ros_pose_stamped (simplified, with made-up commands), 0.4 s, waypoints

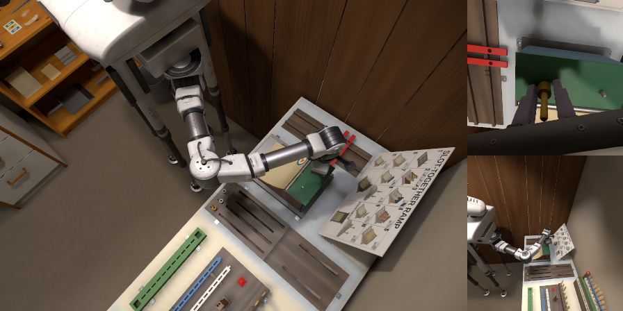R 739 143 125, 0 0 -100, 45 -89 0, 25. Base. Camera 871 -258 1106, -35 20 -91, 67 74 -9
pose: {position: {x: 0.7393, y: 0.1427, z: 0.1254}, orientation: {x: -0.973, y: -0.231, z: 0.001, w: 0.001}}
gripper: {position: 0.0252}
base: {forward: 0.0000, left: 0.0000, turn_left: 0.000}

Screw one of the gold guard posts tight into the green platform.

pose: {position: {x: 0.7395, y: 0.1433, z: 0.1252}, orientation: {x: -0.906, y: -0.423, z: 0.001, w: 0.001}}
base: {forward: -0.0002, left: -0.0002, turn_left: 0.000}
